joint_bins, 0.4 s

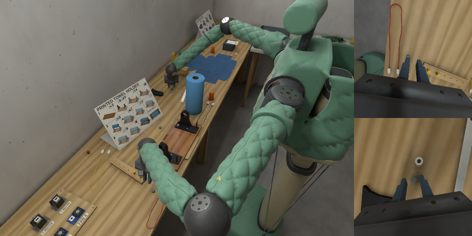R joints 90 40 -124 86 -111 64 -62, 870 -367 36, 18 -33 -93, -87 -48 0, 32. L joints 98 82 -124 121 69 -74 -45, 554 532 122, 0 17 -99, 100 0 0, 17. Torso joints 850. Base. Camera 146 1041 1098, 32 -67 -67, -90 -43 -1

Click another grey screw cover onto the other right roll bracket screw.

125 126 127 125 127 125 128 75 129 129 128 128 128 127 128 40 126 128 128 128
